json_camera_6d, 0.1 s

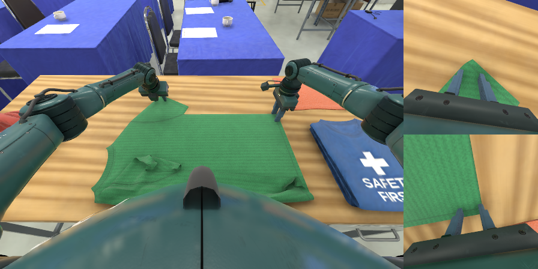R 318 -82 694, 1 63 77, -1 -77 63, 35. L -195 -168 760, 1 20 98, 100 0 -1, 35. Base. Head 0 52. Camera 1315, 0 -62 -79
{"right": {"position": [0.318, -0.082, 0.694], "rotation": [-1.000, 0.016, 0.003, -0.010, -0.775, 0.632], "gripper": 0.035}, "left": {"position": [-0.195, -0.168, 0.760], "rotation": [0.000, -0.981, 0.195, 1.000, -0.002, -0.007], "gripper": 0.035}, "base": [0.000, 0.000, 0.000], "head": [0.001, 0.907]}

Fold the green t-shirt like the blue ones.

{"right": {"position": [0.318, -0.081, 0.696], "rotation": [-1.000, 0.016, 0.003, -0.010, -0.775, 0.632], "gripper": 0.035}, "left": {"position": [-0.195, -0.169, 0.762], "rotation": [0.000, -0.981, 0.195, 1.000, -0.002, -0.007], "gripper": 0.035}, "base": [0.000, 0.000, 0.000], "head": [0.002, 0.907]}
